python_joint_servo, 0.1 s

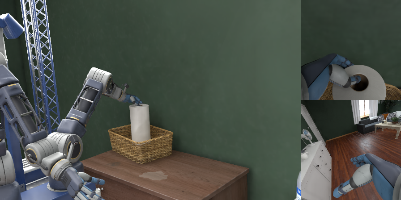R joints 13 6 24 143 -1 -27 75, 639 -16 249, 47 71 -53, 77 -62 -16, 81, tips 13 -10 103, 18 89 104, 3 90 105, -11 90 102. L joints 103 46 -33 73 -91 -57 144, -18 787 267, 65 34 -68, 47 -89 1, 23, tips 13 -21 104, 17 -55 105, 3 -56 104, -11 -57 102. Torso joints 562. Camera 1367 -532 669, -69 70 -19, 72 69 -7
right.servo_j([0.226, 0.097, 0.423, 2.502, -0.010, -0.479, 1.303])
right.gripper.move(0.081)
right.move_thumb(0.013, -0.010, 0.103)
right.move_index(0.018, 0.089, 0.104)
right.move_middle(0.003, 0.090, 0.105)
right.move_ring(-0.011, 0.090, 0.102)
left.servo_j([1.802, 0.806, -0.569, 1.281, -1.588, -0.988, 2.520])
left.gripper.move(0.023)
left.move_thumb(0.013, -0.021, 0.104)
left.move_index(0.017, -0.055, 0.105)
left.move_middle(0.003, -0.056, 0.104)
left.move_ring(-0.011, -0.057, 0.102)
torso.move(0.562)

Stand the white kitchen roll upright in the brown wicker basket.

left.servo_j([1.807, 0.832, -0.553, 1.310, -1.547, -0.973, 2.457])
left.gripper.move(0.008)
left.move_thumb(0.015, -0.044, 0.096)
left.move_index(0.017, -0.042, 0.100)
left.move_middle(0.003, -0.050, 0.102)
left.move_ring(-0.010, -0.054, 0.101)
